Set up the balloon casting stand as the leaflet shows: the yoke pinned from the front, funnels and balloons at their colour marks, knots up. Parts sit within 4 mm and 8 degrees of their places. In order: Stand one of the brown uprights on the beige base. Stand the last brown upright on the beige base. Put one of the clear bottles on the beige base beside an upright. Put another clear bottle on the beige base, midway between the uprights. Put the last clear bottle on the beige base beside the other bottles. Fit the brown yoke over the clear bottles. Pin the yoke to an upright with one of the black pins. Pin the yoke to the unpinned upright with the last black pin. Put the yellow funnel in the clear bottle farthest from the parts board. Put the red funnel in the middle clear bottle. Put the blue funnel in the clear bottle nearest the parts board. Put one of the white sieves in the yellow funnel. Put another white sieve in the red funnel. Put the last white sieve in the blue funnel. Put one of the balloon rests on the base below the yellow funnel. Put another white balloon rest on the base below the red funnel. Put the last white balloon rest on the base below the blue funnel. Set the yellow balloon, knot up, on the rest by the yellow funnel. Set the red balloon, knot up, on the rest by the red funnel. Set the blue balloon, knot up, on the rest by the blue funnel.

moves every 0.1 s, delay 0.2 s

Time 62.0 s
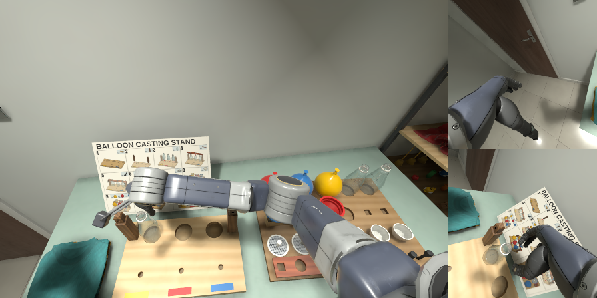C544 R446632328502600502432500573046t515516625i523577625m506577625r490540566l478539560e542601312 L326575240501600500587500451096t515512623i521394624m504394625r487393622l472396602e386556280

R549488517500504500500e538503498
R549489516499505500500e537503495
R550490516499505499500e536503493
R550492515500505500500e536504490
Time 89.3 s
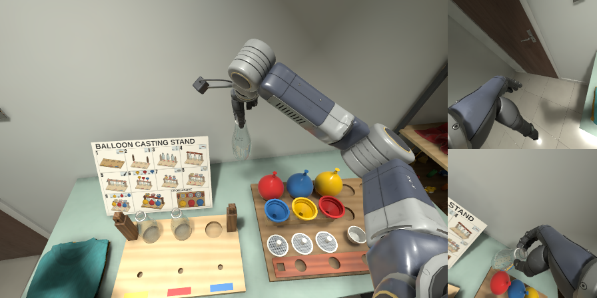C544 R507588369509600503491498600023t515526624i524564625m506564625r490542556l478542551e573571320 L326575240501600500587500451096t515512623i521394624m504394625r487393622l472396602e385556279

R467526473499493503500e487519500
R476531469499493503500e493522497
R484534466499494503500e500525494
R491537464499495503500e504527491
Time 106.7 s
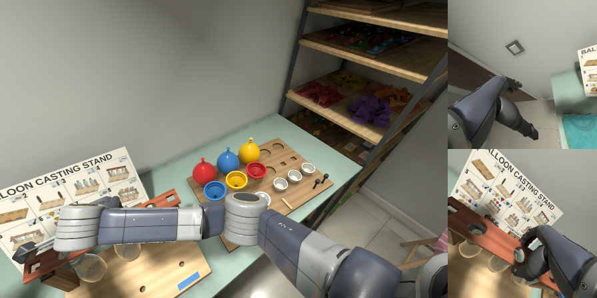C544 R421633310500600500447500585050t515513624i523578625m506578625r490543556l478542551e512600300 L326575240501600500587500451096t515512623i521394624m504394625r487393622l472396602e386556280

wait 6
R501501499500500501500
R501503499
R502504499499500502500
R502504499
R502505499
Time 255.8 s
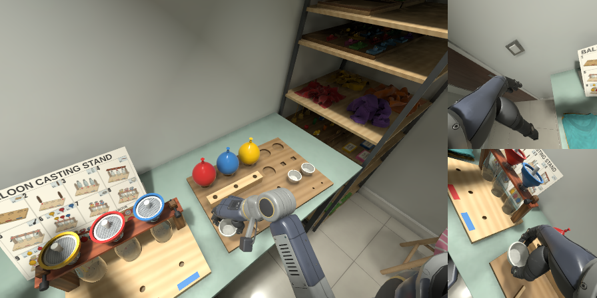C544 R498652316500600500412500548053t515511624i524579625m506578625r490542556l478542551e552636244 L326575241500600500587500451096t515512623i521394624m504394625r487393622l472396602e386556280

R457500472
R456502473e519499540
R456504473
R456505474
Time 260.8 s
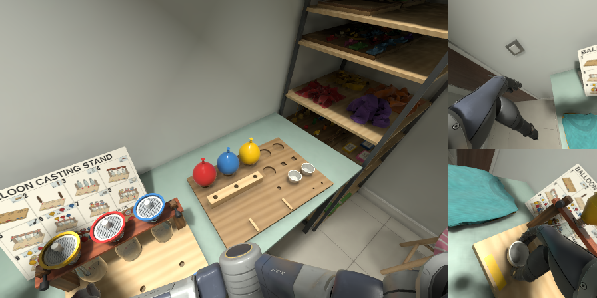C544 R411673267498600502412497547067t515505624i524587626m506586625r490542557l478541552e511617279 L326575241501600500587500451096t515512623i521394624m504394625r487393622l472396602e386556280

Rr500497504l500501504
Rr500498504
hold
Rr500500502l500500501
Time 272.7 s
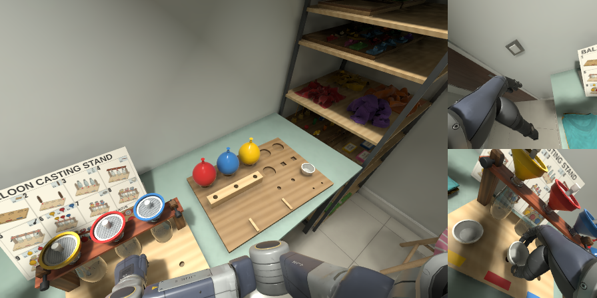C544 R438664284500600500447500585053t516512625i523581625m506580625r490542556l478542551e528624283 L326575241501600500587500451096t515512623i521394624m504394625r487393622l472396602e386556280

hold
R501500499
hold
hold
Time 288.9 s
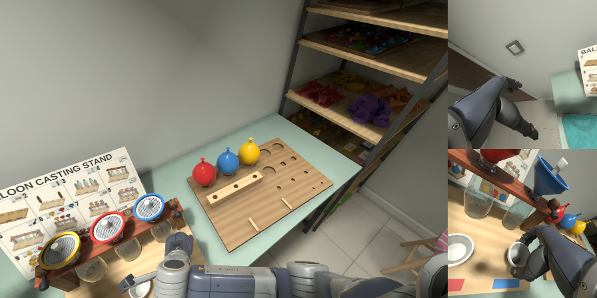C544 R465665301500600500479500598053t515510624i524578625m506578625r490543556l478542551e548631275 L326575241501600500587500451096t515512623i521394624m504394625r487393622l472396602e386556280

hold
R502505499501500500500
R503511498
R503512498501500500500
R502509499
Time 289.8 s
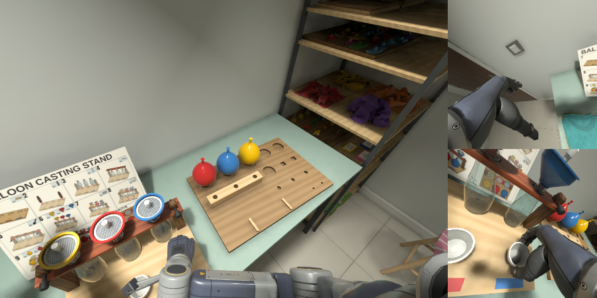C544 R465671300500600502479498598053t515510624i524578625m506578625r490543556l478542551e549632273 L326575241501600500587500451096t515512623i521394624m504394625r487393622l472396602e386556280

R501502499
R501504499
R501505499
R501505499501500501500
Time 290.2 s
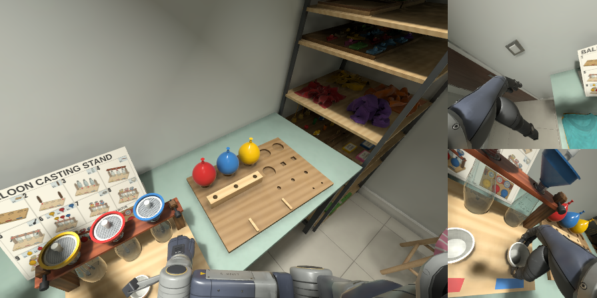C544 R465672300500600502479499598053t515510624i524578625m506578625r490543556l478542551e549632273 L326575241501600500587500451096t515512623i521394624m504394625r487393622l472396602e386556280

hold
hold
Rt500512499i500495499m500495499
Rt500504500i500498500m500498500
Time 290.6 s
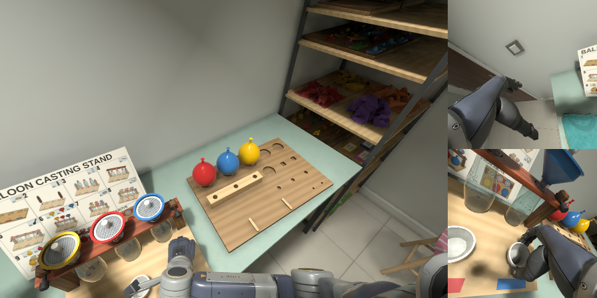C544 R465673300499600502479498598054t515509624i524578625m506578625r490543556l478542551e550632272 L326575241501600500587500451096t515512623i521394624m504394625r487393622l472396602e386556280

Rt500499500i500501500m500501500
Rt500498500i500502500m500502500
Rt500497500i500503500m500503500
Rt500496500i500504500m500504500
Rt500494500i500510500m500510500r500500503l500498504
Rt500497500r500499503l500499503
Rr500498507l501498505
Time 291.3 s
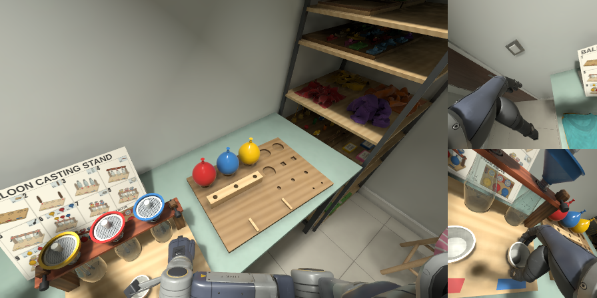C544 R465673300499600502479498598066t515504624i524584626m506585625r490542556l478541551e550632272 L326575241501600500587500451096t515512623i521394624m504394625r487393622l472396602e386556280

Rr500499504l501499503
hold
Rr500500502l500500502
hold
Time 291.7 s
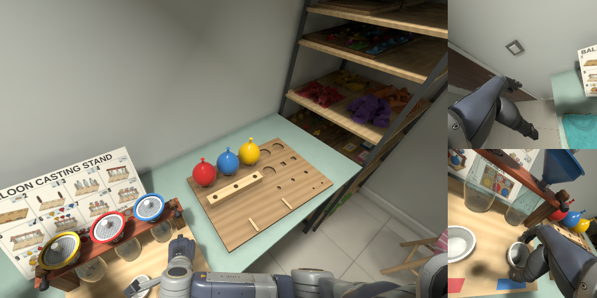C544 R465673300499600502479498598072t515503624i524590625m506590625r490541563l478539557e550632272 L326575241501600500587500451096t515512623i521394624m504394625r487393622l472396602e386556280

Rt500501500r500500502l500500502
R501497499r500500502
R502490499l501500502
R502483499
R501482499
R501484499
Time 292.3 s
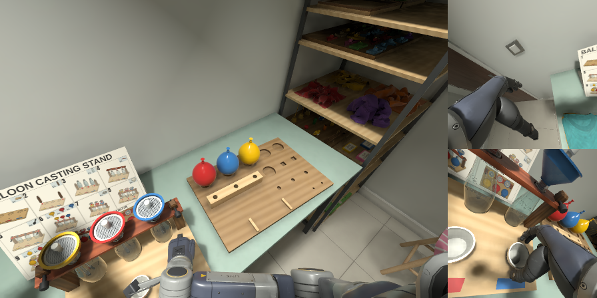C544 R465670300499600502479498598072t515503624i524590625m506590625r490541565l479539559e550632272 L326575241501600500587500451096t515512623i521394624m504394625r487393622l472396602e386556280

R501490500
R501496499
R501499499
hold
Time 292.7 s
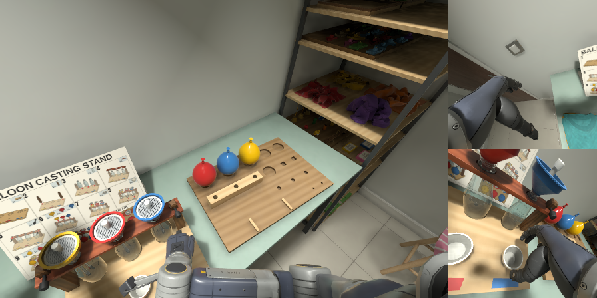C544 R465665300499600502479497598072t515503624i524590625m506590625r490541566l479539560e549632274 L326575241501600500587500451096t515512623i521394624m504394625r487393622l472396602e386556280

R503499500t500505500i500496500m500496500
R511497500t500513500i500488500m500488500e507502496
R521494501500501500500t500513500i500488500m500488500e515505486
R532489506t500512500i500488500m500488500
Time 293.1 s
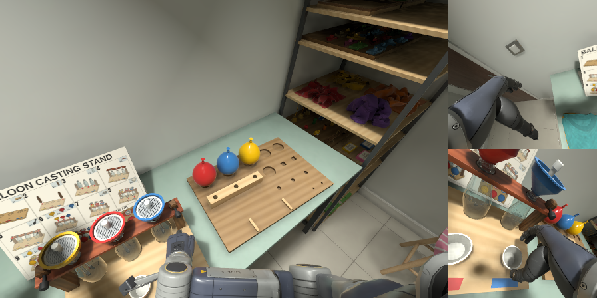C544 R467664300499600502479498598061t515509624i524585625m506585625r490541566l479539560e550632273 L326575241501600500587500451096t515512623i521394624m504394625r487393622l472396602e386556280

R538485513499501500500t500509500i500495500e517509448
R538483524500502500500t500502500i500495500m500495500e505506448
R535483534t500502500i500496500m500496500e500502473
R530483540500502499500t501500500i500499500m500499500e503499507
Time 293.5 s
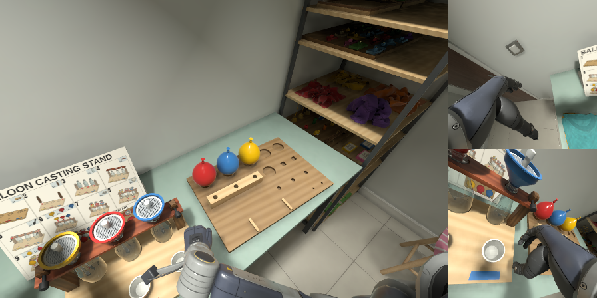C544 R481658307499600501482498598038t515521624i524574625m506573625r490541566l479539560e556636254 L326575241500600500587500451096t515512623i521394624m504394625r487393622l472396602e385556280

R527483543500502500500t501506499i499497499m500497499r500500499l500500499e508497529
R524483544500502500500t500501500i500499500m500499500r500499501l500499500e511494538
R524482544500503500500t500505499i500496499m500497499r500500499l500500499e511491541
R522480543500503500500t499498500i500501500m500501500r500500501l500500501e510488541
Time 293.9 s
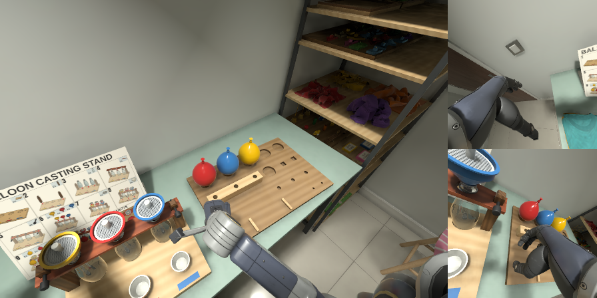C544 R494651325500600501484499599031t516524624i523570625m506570625r490540565l479539559e559634262 L326575241501600500587499451096t515512623i521394624m504394625r487393622l472396602e386556280

R521480543t500504500i500499500m500499500r500500499l500500499e509486540
R519479543500502500500t500499501i500501501m500501501r500500501l500500501e508484538
R518479544500503500500e507482536
R518480545i500501500e506481534
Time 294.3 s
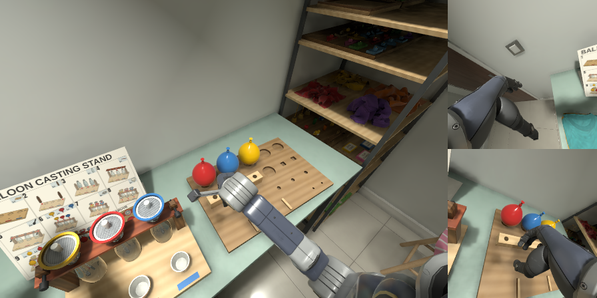C544 R502642345500600501488499599029t515525624i524569625m506569625r490540565l479539559e563628279 L326575240501600500587500451096t515512623i521394624m504394625r487393622l472396602e385556280

R519482546500502500500t500499500e505481531
R520485546500503501500e504480528
R520488546501503501500
R521491547501502500500
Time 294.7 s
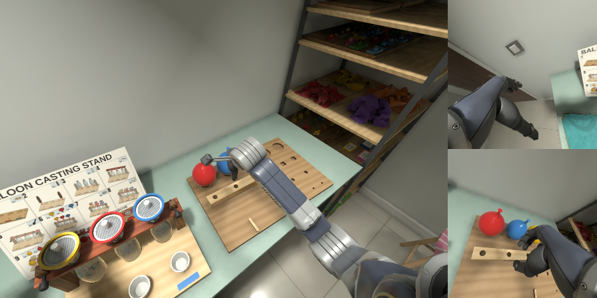C544 R510635365500600500492500600032t515524624i524570625m506570625r490540566l479539560e566620293 L326575240501600500587500451096t515512623i521394624m504394625r487393622l472396602e385556279

R521494547500502500500
R521497547500502500500
R522500547501502500500
R522502546501502500500
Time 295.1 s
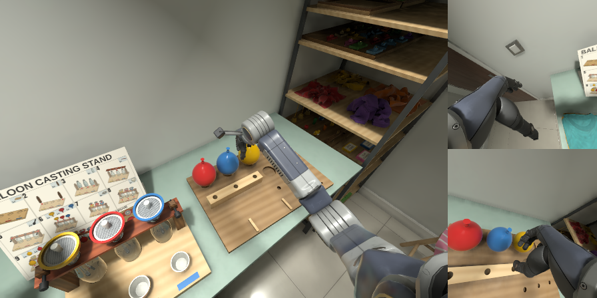C544 R519632386500600499495501600032t515523624i524570625m506570625r490540566l479539560e566610303 L326575240500600500587500451096t515512623i521394624m504394625r487393622l472396602e385556279

R521502544501502500500
R518503537501502500500
R515504529
R511504521
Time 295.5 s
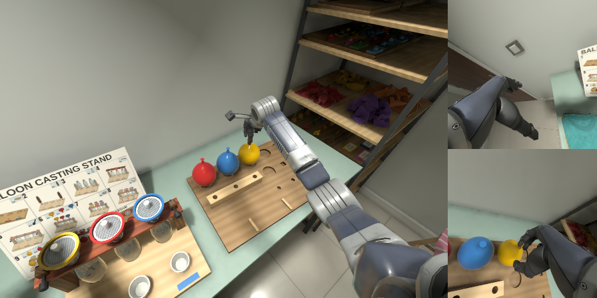C544 R527633406500600499498501600032t515523624i524570625m506570625r490540566l479539560e563600311 L326575240500600500587500451096t515512623i521394624m504394625r487393622l472396602e385556279

R508505514
R505506507
R503506502
R502505500
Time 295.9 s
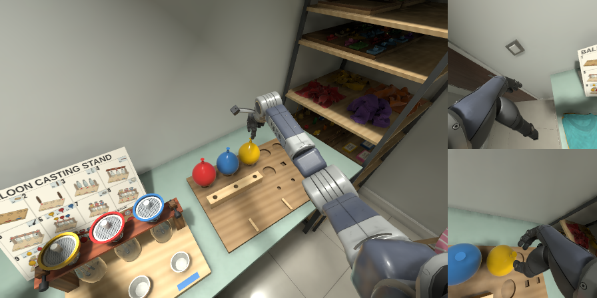C544 R530635413500600499498501600032t515523624i524570625m506570625r490540566l479539560e560596314 L326575240501600500587500451096t515512623i521394624m504394625r487393622l472396602e385556279

R502505499
hold
hold
hold
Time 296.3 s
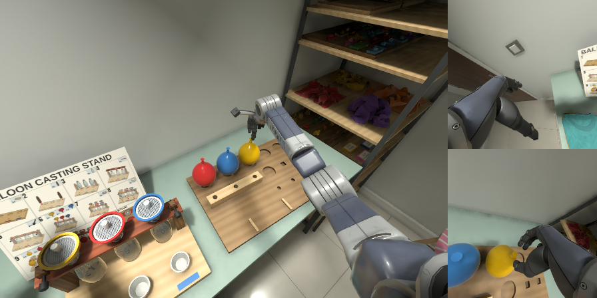C544 R531637413500600500498500600032t515523624i524570625m506570625r490540566l479539560e560596314 L326575240501600500587500451096t515512623i521394624m504394625r487393622l472396602e385556279

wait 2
R501507499500500501500
R501515499500500502500e501502499
R501518499e500502498
R502515499
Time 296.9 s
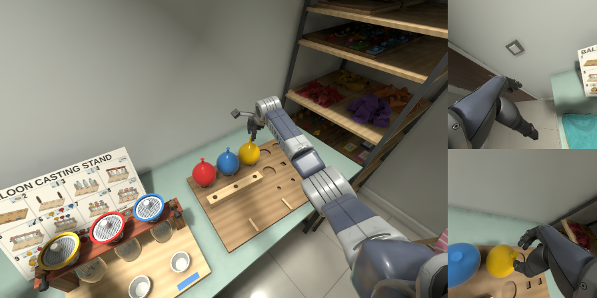C544 R531641413499600499498501600032t515523624i524570625m506570625r490540566l479539560e560597314 L326575240501600500587500451096t515512623i521394624m504394625r487393622l472396602e385556279

R501509499
hold
hold
hold
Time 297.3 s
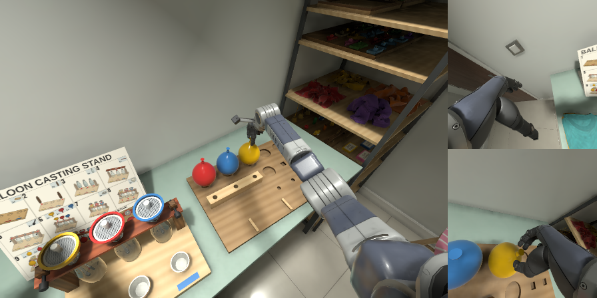C544 R531645413498600500498500600032t515523624i524570625m506570625r490540566l479539560e560598313 L326575240501600500587500451096t515512623i521394624m504394625r487393622l472396602e385556279

Rt500505500i500496500m500495500
hold
Rt500505500i500496500m500495500
Rt500505500i500495500m500495500
Rt500504500m500495500
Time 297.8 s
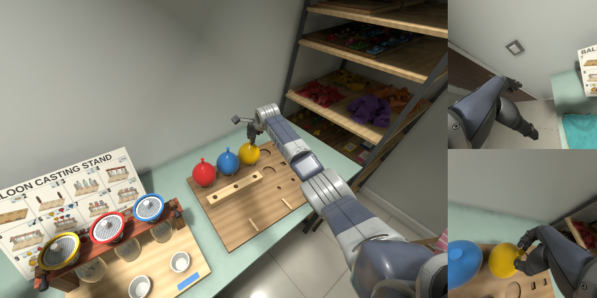C544 R531645413498600500498500600023t515528624i524567625m506565625r490540566l479539560e560598313 L326575240501600500587500451096t515512623i521394624m504394625r487393622l472396602e385556279

Rt500504500i500495500m500495500
Rt500504500i500495500m500495500
Rt500505500i500495500m500495500
Rt500505500i500495500m500495500
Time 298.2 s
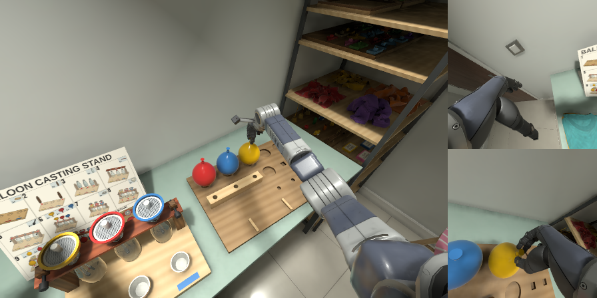C544 R531645413498600500498500600012t515533625i524560625m506559626r490540566l479539560e560598313 L326575240501600500587500451096t515512623i521394624m504394625r487393622l472396602e385556279

Rt500505500i500495500m500495500
Rt500501500i500499500m500499500
Rt500506498i499498499m500498499r500500499l500500499
Rt501510496i499496498m500497497r500500497l501500497
Rt501512495i499494497m500495497
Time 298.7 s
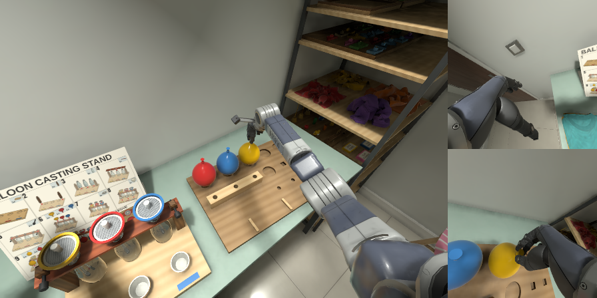C544 R531645413498600500498500600005t515536625i524558626m506555626r490540566l478539560e560598313 L326575240501600500587500451096t515512623i521394624m504394625r487393622l472396602e385556279

R501493498t500507497i499495498m500498498r500500497l501501497
R501483498t501506498r500500497l501500497
R501469498501498500500m500499500r500500497l500500498
R502458496501494500500r500500497l500500498
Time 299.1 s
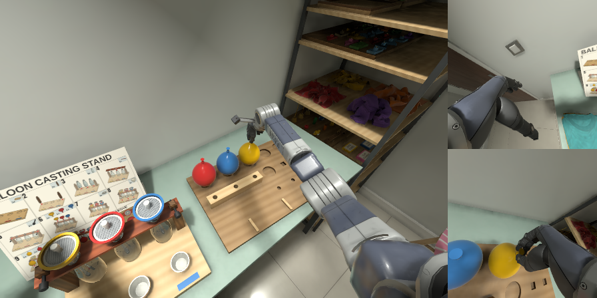C544 R531644413498600499498501600002t515538624i524557625m506553624r490540563l479540556e560597313 L326575240501600500587500451096t515512623i521394624m504394625r487393622l472396602e385556279

R501451490500492500500t501507498i498494498r500500497l500500498
R500450483499491500500t502508498m499497499l500501498
R498454474500489500500t502510497i498493498r500501498l500501498
R495461463500488500500i499493498e518503494
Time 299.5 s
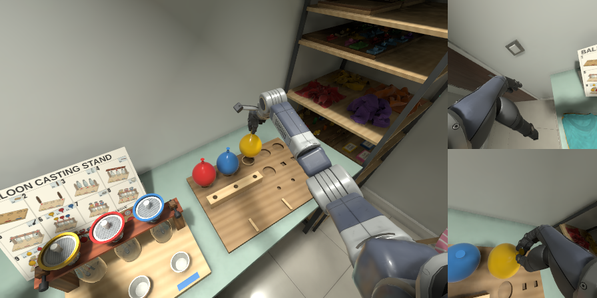C544 R530625410499600500489500599003t515538624i524558625m506553625r490540559l479540554e565594314 L326575240501600500587500451096t515512623i521394624m504394625r487393622l472396602e385556279

R493471455499488500500r499501498l500501499e517508491
R490480451499488500500e513513488
R486487449499487501500e509515487
R483489448499487500500i498492497m500497499r500502499l500501499e506514489
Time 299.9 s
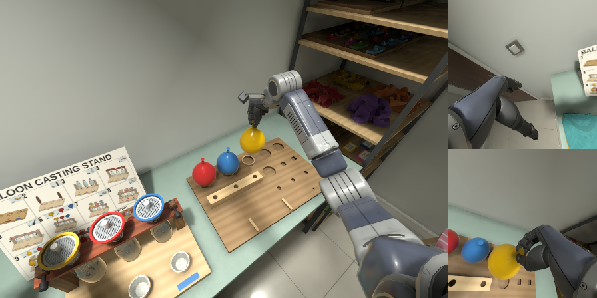C544 R528610394499600501472499596002t515539624i524557626m506553625r490541557l478541552e572598310 L326575240501600500587500451096t515512623i521394624m504394625r487393622l472396602e385556279

R480490449499486500500e503511491
R477491450499486500500e500509493
R475491451499486500500
R474492452499486500500
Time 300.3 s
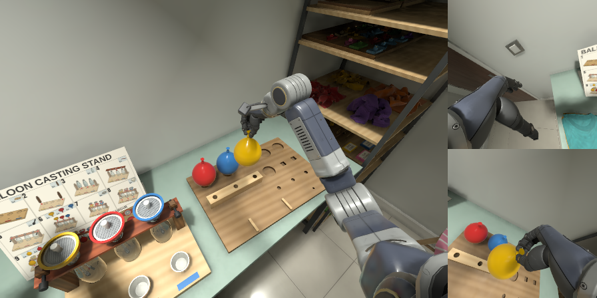C544 R519605373499600501453499588001t515538624i524557625m506552625r490543556l478542551e574604305 L326575240501600500587500451096t515512623i521394624m504394625r487393622l472396602e385556279

R473492453499485500500
R471492453499485500500
R470493453499486500500
R470494454499486500500
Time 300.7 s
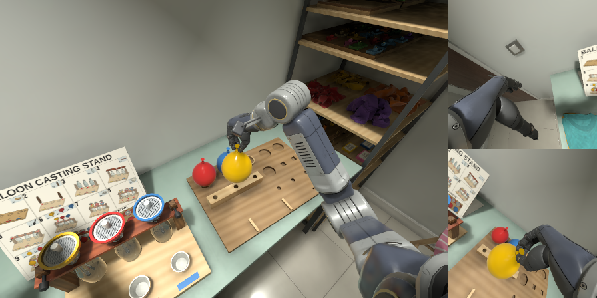C544 R508602352499600501435499576001t515538624i524557625m506552625r490543556l478542551e570607305 L326575240501600500587500451096t515512623i521394624m504394625r487393622l472396602e385556279

R470495454499486500500e487498506
R470496454499487500500
R470497455500488500500e487493509
R470499455500488500500e488490510
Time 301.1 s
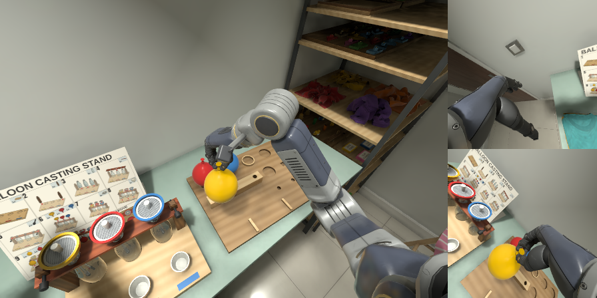C544 R494599332500600500421500561001t515538624i524557625m506552625r490543556l478542551e564606307 L326575240501600500587500451096t515512623i521394624m504394625r487393622l472396602e385556279

R469501456499488500500e482492509
R467502457499488501500e475496506
R465505459500489501500
R464507460500490500500
